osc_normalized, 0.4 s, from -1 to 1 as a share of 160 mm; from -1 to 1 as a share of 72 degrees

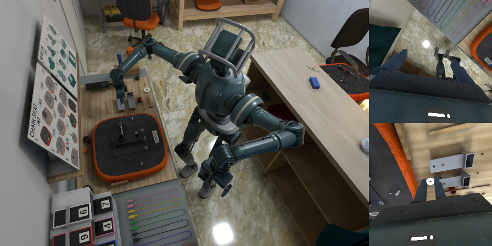R 392 -461 143, 0 0 -100, -38 -93 0, 19. L 449 366 385, 0 0 -100, 0 -100 0, 110. Base. Camera 850 553 1277, -45 -43 -78, -75 66 7

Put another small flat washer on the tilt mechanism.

[0.405, 0.510, 0.161, 0.000, 0.001, 0.178, 0.73, 0.000, 0.000, 0.000, 0.000, 0.000, 0.000, -1.00, 0.000, 0.000, 0.000]
